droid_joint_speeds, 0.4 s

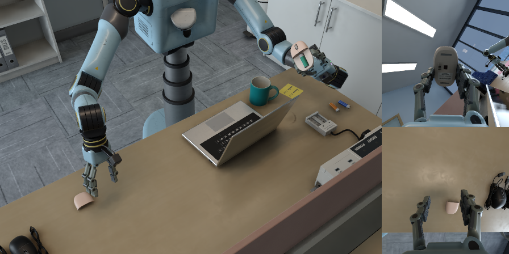R joints 43 48 76 37 -101 152, 547 -608 107, 24 -14 -96, 22 -95 20, 67. L joints 58 2 44 131 -91 32, 640 84 333, -7 -77 63, -43 -54 -72, 49. Torso joints 320. Camera 1274 -764 1022, -60 39 -70, 56 83 -2

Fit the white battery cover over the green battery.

[-0.37, 0.21, -0.01, -0.14, 0.15, 0.41, 0.36, 0.00, 0.00, -0.01, 0.00, 0.00, 0.00, 0.58, 0.000]
